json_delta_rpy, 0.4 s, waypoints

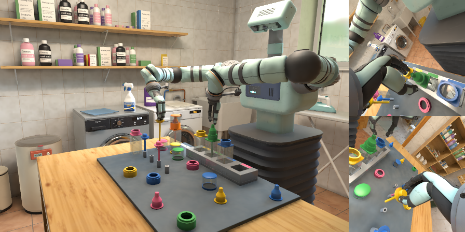R 496 -176 1071, 1 0 -100, 17 98 0, 15, tips 13 26 104, 18 54 105, 3 53 104. L 331 -20 1069, 1 0 -100, 47 88 0, 41, tips 12 -13 104, 18 -66 105, 3 -66 106. Base. Camera 979 761 1284, -50 -84 -19, -86 51 0

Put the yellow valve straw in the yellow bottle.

{"right": {"position": {"x": -85.4, "y": 29.1, "z": 43.2}, "rotation": {"roll": 0.0, "pitch": 0.3, "yaw": 12.6}, "grip": 0.00, "thumb": {"thumb_x": 1.9, "thumb_y": 13.5, "thumb_z": -5.0}, "index": {"index_x": -1.0, "index_y": -12.0, "index_z": -3.7}, "middle": {"middle_x": 0.2, "middle_y": -3.0, "middle_z": -1.0}}, "left": {"position": {"x": 48.5, "y": 72.5, "z": -8.5}, "rotation": {"roll": 0.2, "pitch": 0.0, "yaw": 8.9}, "grip": 0.55, "thumb": {"thumb_x": 1.0, "thumb_y": 1.8, "thumb_z": 0.0}, "index": {"index_x": -0.5, "index_y": -0.9, "index_z": 0.0}, "middle": {"middle_x": 0.0, "middle_y": -0.9, "middle_z": 0.0}}, "base": {"forward": -0.1, "left": -0.1, "turn_left": 0.0}}
